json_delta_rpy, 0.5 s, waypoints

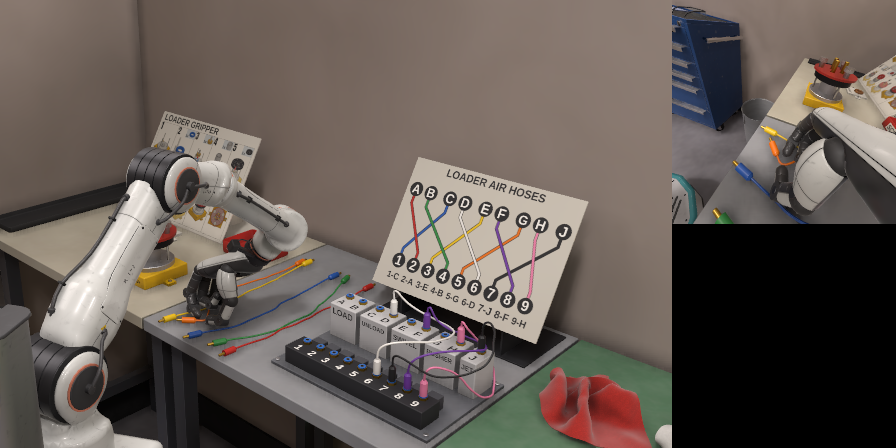R 621 -6 -2, -33 18 -93, 49 87 0, 8, tips 25 46 154, 25 88 157, 9 62 105, -14 58 93, -31 56 84. Base. Camera -938 -658 890, 91 21 -36, 23 -97 2

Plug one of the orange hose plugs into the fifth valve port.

{"arm": {"position": {"x": 0.2, "y": 1.2, "z": 10.2}, "rotation": {"roll": 0.0, "pitch": 0.1, "yaw": -4.8}, "grip": 0.05, "thumb": {"thumb_x": 0.0, "thumb_y": 0.2, "thumb_z": 0.0}, "index": {"index_x": 0.0, "index_y": -0.4, "index_z": -0.1}, "middle": {"middle_x": -0.3, "middle_y": 0.4, "middle_z": 0.7}, "ring": {"ring_x": 0.0, "ring_y": -1.0, "ring_z": 1.0}, "little": {"little_x": 0.3, "little_y": -0.7, "little_z": 0.7}}, "base": {"forward": 0.1, "left": -0.2, "turn_left": 0.1}}
